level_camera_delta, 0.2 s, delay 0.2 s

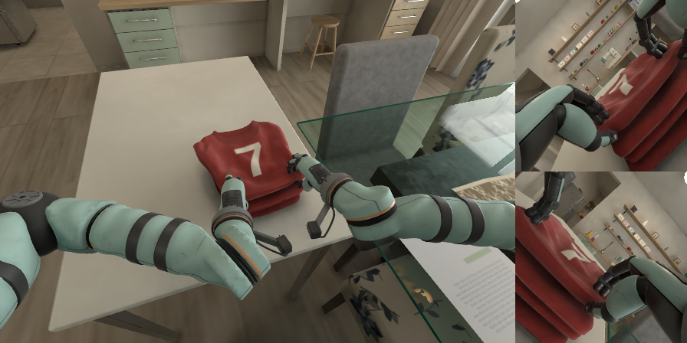R 98 416 330, -20 86 46, -40 -50 77, 19, tips 13 24 104, 18 55 104, 3 56 105. L -33 417 274, -6 87 49, 17 49 -86, 19, tips 13 -24 104, 18 -55 105, 4 -56 105. Base. Head -8 38. Camera 504, 2 77 64, 100 -3 0

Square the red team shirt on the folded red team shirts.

R500500500500500500488t501515496i500495498m500497499 L500500500500500500493t501489497i500503499m500502499
